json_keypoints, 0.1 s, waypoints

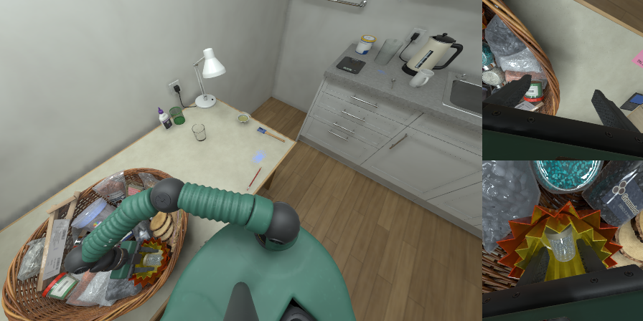R 360 183 65, -23 -20 -95, 67 -74 0, 51. L 345 456 274, 25 23 -94, -21 96 18, 110. Base. Camera 79 -49 844, 36 -41 -84, -75 -66 0
{"right": {"points": [387.8, 207.7, 179.0, 336.3, 209.5, 65.0, 383.9, 156.9, 64.7]}, "left": {"points": [314.8, 428.4, 386.3, 331.7, 518.4, 285.2, 358.5, 393.3, 261.9]}, "base": [0.0, 0.0, 0.000]}

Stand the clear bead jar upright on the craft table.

{"right": {"points": [386.3, 210.2, 168.6, 335.7, 208.7, 54.1, 385.6, 158.2, 54.8]}, "left": {"points": [314.1, 428.6, 386.1, 330.7, 518.5, 284.8, 358.0, 393.5, 261.8]}, "base": [0.5, -0.7, 0.000]}
